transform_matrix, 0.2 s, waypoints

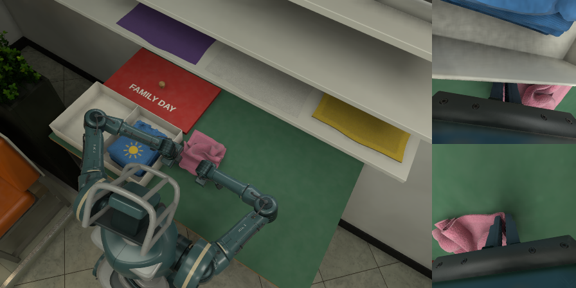R 438 -12 16, 23 8 -97, -97 0 -23, 8. L 436 156 15, 24 -1 -97, 97 0 24, 5. Base. Camera -97 -305 1420, 44 22 -87, 52 -85 5
right matrix: 0.014 -0.972 0.233 0.438 -0.997 0.005 0.079 -0.012 -0.078 -0.233 -0.969 0.016; gripper: 0.008
left matrix: 0.008 0.971 0.240 0.436 1.000 -0.005 -0.014 0.156 -0.013 0.240 -0.971 0.015; gripper: 0.005
base: 0.000 0.000 0.000

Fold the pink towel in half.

right matrix: 0.014 -0.972 0.233 0.440 -0.997 0.005 0.079 -0.013 -0.078 -0.233 -0.969 0.015; gripper: 0.006
left matrix: 0.011 0.970 0.244 0.437 1.000 -0.009 -0.013 0.157 -0.010 0.244 -0.970 0.014; gripper: 0.007
